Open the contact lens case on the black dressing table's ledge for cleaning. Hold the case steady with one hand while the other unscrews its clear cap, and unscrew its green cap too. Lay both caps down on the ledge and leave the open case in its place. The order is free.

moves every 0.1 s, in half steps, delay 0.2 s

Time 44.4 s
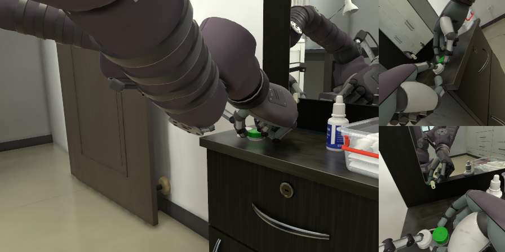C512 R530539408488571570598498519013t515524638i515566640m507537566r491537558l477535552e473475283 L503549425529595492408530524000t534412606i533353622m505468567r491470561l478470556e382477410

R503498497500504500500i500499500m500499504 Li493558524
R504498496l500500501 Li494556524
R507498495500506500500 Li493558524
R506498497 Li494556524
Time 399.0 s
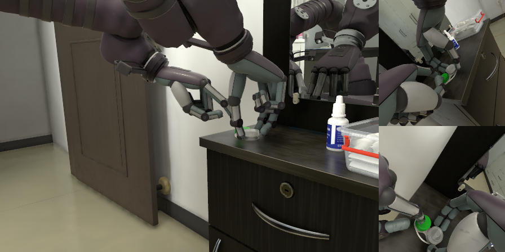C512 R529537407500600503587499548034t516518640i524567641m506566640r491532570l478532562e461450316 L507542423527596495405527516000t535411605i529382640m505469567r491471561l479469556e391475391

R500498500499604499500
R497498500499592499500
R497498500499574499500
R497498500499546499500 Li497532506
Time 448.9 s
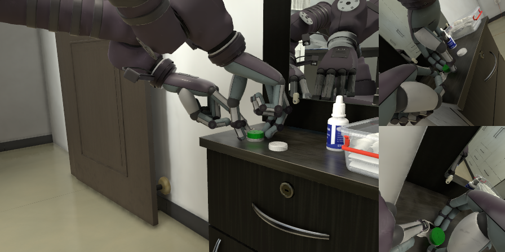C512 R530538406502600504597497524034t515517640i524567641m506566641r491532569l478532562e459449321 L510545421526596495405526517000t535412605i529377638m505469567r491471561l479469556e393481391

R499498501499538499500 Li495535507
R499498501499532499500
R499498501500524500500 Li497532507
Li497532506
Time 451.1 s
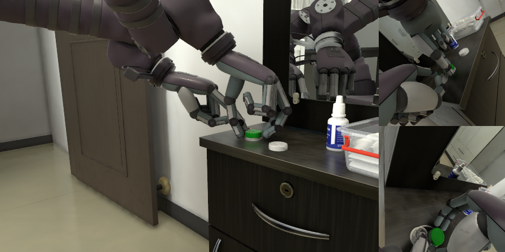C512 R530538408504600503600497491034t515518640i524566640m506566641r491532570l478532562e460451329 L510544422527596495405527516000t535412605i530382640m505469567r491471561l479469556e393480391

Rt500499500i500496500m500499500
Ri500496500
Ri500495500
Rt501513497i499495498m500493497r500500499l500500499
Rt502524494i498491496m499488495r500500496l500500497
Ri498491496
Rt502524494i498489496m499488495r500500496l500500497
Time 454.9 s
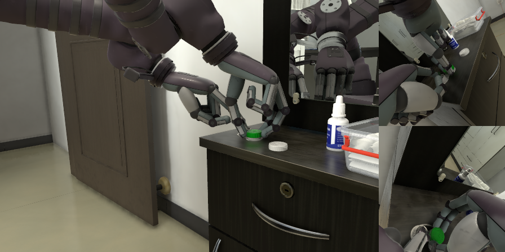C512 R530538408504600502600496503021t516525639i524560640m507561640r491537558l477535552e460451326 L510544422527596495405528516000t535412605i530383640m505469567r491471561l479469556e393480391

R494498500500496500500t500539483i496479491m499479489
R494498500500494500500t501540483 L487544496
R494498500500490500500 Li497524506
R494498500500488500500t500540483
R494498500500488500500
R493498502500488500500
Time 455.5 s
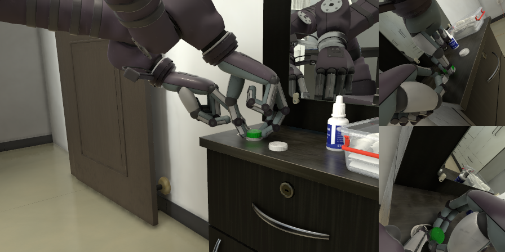C512 R530538408504600502600496506021t516525639i523561640m507561640r491537558l477535552e460450325 L510544422527596495405528516000t535412605i530383640m505469567r491471561l479469556e393480391

hold
hold
Li497523505
L490546496
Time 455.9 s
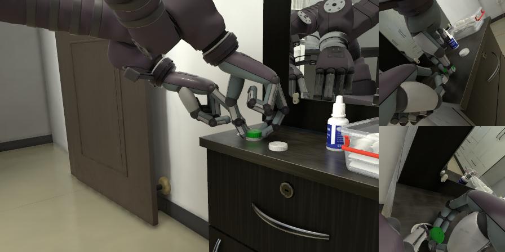C512 R530538408504600503599496510021t517526639i523561640m507561640r491537558l477535552e460450324 L510544422527596495405528516000t535412605i530383640m505469567r491471561l479469556e393480391

hold
L487546496
R493498502501496501500t498541481i497476489m498477488 L487546496i496522505
R493498502501494501500t498542481i496475489
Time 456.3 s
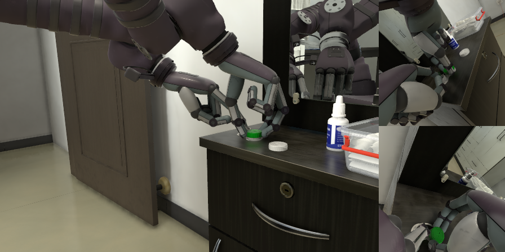C512 R530538408504600503599496511021t517526639i523561640m507561640r491537558l477535552e460450324 L511544422527596495405528516000t535412605i530384640m505469567r491471561l479469556e393481392

R492498500501492501500i496476489m499476488
R493498499500490500500t499540482 L489546498
R493498499499490501500 L491546498i496521506
R492498500499490501500
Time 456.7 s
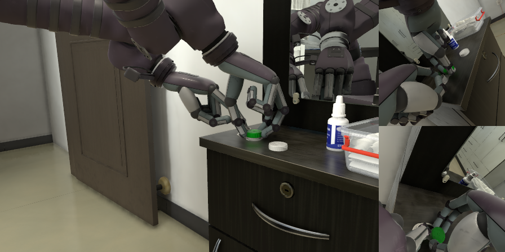C512 R529538408504600503599496513020t517527639i525561640m505562640r491537558l477535552e459450324 L511544422527596494405528516000t535412605i530384640m505469567r491471561l479469556e393481392

R492498500499490501500
Li496518505
hold
Rt496540482 Li496516504
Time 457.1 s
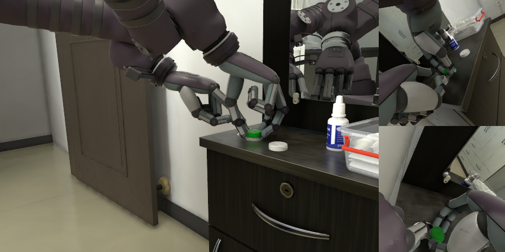C512 R529538407504600503598496517020t518527639i526561640m506562640r491537558l477535552e459449323 L511544422528596494406528517000t535412605i530386642m505469567r491471561l479469556e393482392

hold
R490498502501498501500 Li496515504
Li496514504
hold
Li496513504
Rt496542480i494474488m499474486 Li496512504
R490498502500494503500t496543480i494473488m499473486
R492498500500492503500t496543479m500473485 Li496511503
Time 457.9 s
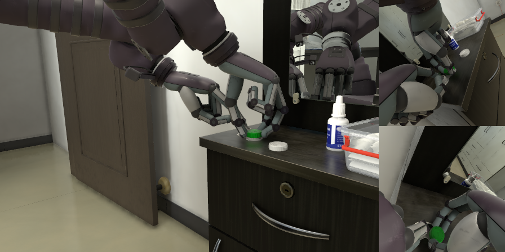C512 R529538407504600503598495517020t518527639i526561640m506562641r491537558l477535552e459449323 L511544422528596494406528517000t535412605i530386641m505469567r491471561l479469556e393482392

R494496497499492501500m505471484
R496496499500492500500t498540480i493477489m505469482
R492498500500490500500m498471485 L490542499
Rm501467482 L490542499i495514505
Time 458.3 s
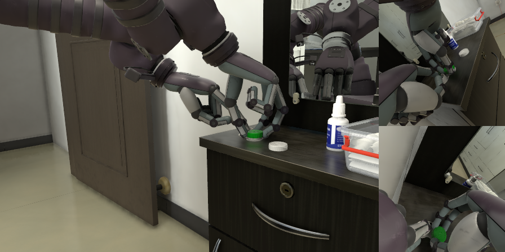C512 R529538408504600503598496520017t516529638i527558640m505565641r491537558l477535552e459449322 L511544422527596494406528517000t535412605i530382640m505469567r491471561l479469556e393482392

R494496497500494503500 Li494515505
R497496497500496503500t498539481i497476488m505466481
Rm503468483
R494498500m502470484
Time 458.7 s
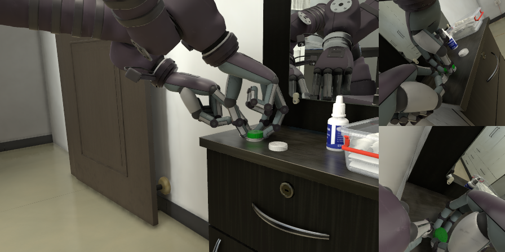C512 R529538408504600503597496523017t515530638i523559640m502565641r491537558l477535552e459449322 L511545422527596494405528517000t535412605i531381640m505469567r491471561l479469556e394483392

Li493516505
hold
Rm501467482
hold
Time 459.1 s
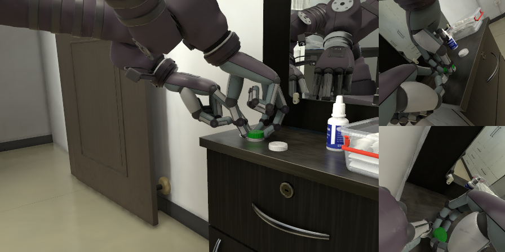C512 R529538408503600503597496524017t515530638i525558640m503565641r491537558l477535552e459449322 L511545421527596494405528518000t535412605i530382640m505469567r491471561l479469556e394483392

Rm501470484
Rt496540481m498471486 Li493516506
Ri496481491m494469484 Li493517506
hold
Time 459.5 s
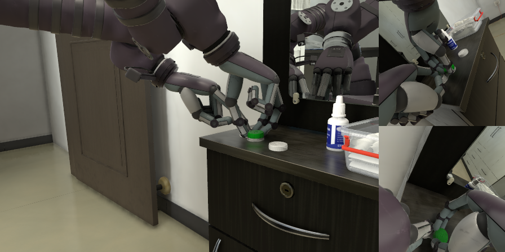C512 R529538408503600504597496524015t513530638i523555638m514564640r491537558l477535552e459449322 L511545421527596494406528518000t535412605i530381640m505469567r491471561l479469556e394483392

Rt501539481m497467482 Li493517505
L489542503
Li492517505
Li492518505
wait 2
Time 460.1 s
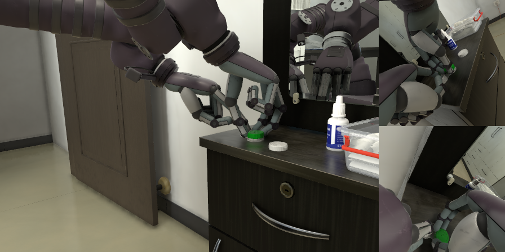C512 R529538408503600504597496524015t513530638i523555639m507565641r491537558l477535552e459449322 L511544421527596494406528518000t535412605i530382640m505469567r491471561l479469556e394483392

Li492518505
Rt500525491i498489496m498478491
R497498494499502501500t500504499i500498499m500496499 L486542504
R498500493499504501500t500498500i500502500m500501500 L485542502i492519506
R501500493499508501500t500496500i500504500m500503500 L482542502
R504500493500510500500t499489500i500507500m500506499r500499502l500499502
R507502493500510500500t500488501i500509501m499505499r500498506l500498505 L483538501
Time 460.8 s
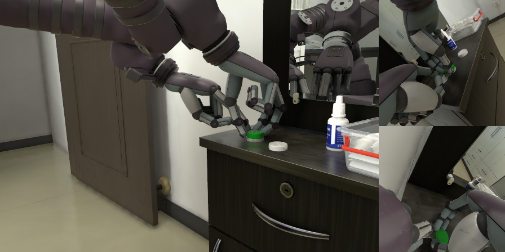C512 R529538408503600504597496523021t514528638i523558639m508568642r491537558l477535552e459449322 L511545421527596494406527518000t535412605i529379639m505469567r491471561l479469556e394483391

R507502493500510500500t501491501i501509501r500496508l500498505 Li495526507
R505500494500508500500t502498501i500507501m499498500r500497508l500499506 Li496527508
R503500497500510500500m499493500r500498506l501499505 L486538501i496528508
R503498497499516499500i500500501l501499505 Li497527508
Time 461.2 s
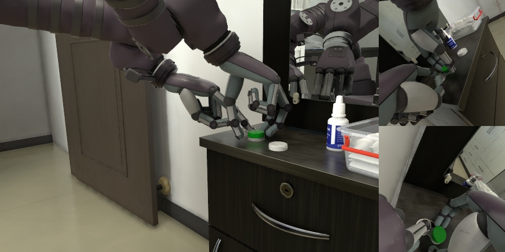C512 R530538407503600504598496518040t514516639i524569640m507573641r491533565l477533557e459449322 L511545421526596495405527517000t535412605i525377638m505469567r491471561l479469556e393482391

R500500497499526499500i500497500r500500502 Li497528508
R499498499500538500500 Li499529508
R497498500500542500500r500500501
R499498499500540500500i500497500 Li500530508
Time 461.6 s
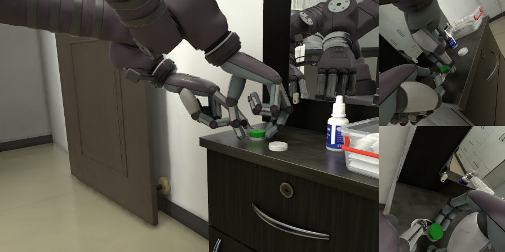C512 R530538407504600503600496509036t515517640i524570641m506566641r491532569l478532562e459450325 L511545421526596495405527517000t535412605i524377638m505469567r491471561l479469556e393481391

R499498499500530500500 Li500531508
Ri500497499 Li500532508
Li500533508
Li500534508
